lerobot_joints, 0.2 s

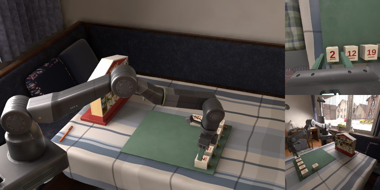R joints 41 82 21 5 86 -153, 581 -507 76, -6 16 -98, 93 37 0, 55. Torso joints 499. Base. Camera -463 -1225 1134, 60 61 -52, 69 -72 -5
{"j1.pos": 40.5, "j2.pos": 82.1, "j3.pos": 21.0, "j4.pos": 4.6, "j5.pos": 85.6, "j6.pos": -152.7, "grip.pos": 50, "t1.pos": 499.3, "forward.pos": 0.0, "left.pos": 0.0, "turn_left.pos": 0.0}

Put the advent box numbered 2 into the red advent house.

{"j1.pos": 40.7, "j2.pos": 84.2, "j3.pos": 19.9, "j4.pos": 4.8, "j5.pos": 84.7, "j6.pos": -151.7, "grip.pos": 50, "t1.pos": 499.2, "forward.pos": -0.2, "left.pos": 0.0, "turn_left.pos": 0.0}
